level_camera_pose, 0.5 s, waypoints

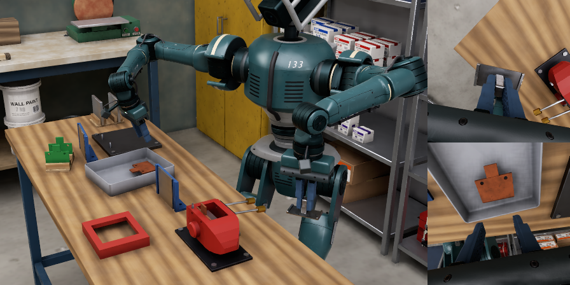R -235 731 1798, 27 94 19, -57 0 82, 44. L 206 653 1189, 0 100 0, -90 0 44, 13. Base. Camera 865, 0 39 92, 100 0 0
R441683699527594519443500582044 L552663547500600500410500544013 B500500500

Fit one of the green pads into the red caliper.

R418671700518598500502500600044 L552663547500600500410500544000
